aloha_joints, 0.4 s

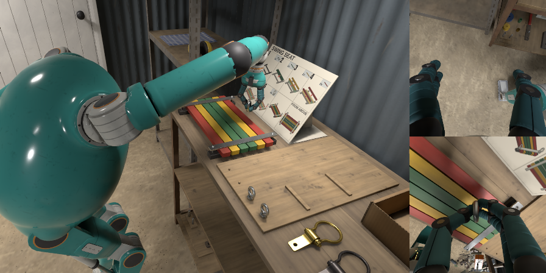R joints 133 40 -108 58 -58 80 -82, 633 -99 937, 0 0 -100, 52 -85 0, 2, tips 0 -11 144, 12 8 147, -12 8 147. L joints -36 18 8 127 -149 37 -100, 163 372 583, 51 0 -86, 0 -100 0, 126, tips 0 75 145, 12 -74 147, -12 -74 147. Torso joints 394. Base. Camera -69 -817 1441, 47 69 -55, 84 -55 3
[-0.636, 0.310, 0.147, 2.210, -2.600, 0.647, -1.751, 1.00, 0.000, 0.075, 0.145, 0.012, -0.074, 0.147, -0.012, -0.074, 0.147, 2.318, 0.694, -1.890, 1.017, -1.006, 1.398, -1.440, 0.01, 0.000, -0.011, 0.144, 0.012, 0.008, 0.147, -0.012, 0.008, 0.147, 0.394, 0.000, 0.000, 0.000]

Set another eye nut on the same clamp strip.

[-0.632, 0.315, 0.148, 2.205, -2.594, 0.647, -1.750, 1.00, 0.000, 0.075, 0.145, 0.012, -0.074, 0.147, -0.012, -0.074, 0.147, 2.317, 0.685, -1.890, 1.005, -1.006, 1.402, -1.443, 0.00, 0.000, 0.005, 0.137, 0.012, -0.008, 0.139, -0.012, -0.006, 0.140, 0.394, 0.005, 0.008, 0.008]
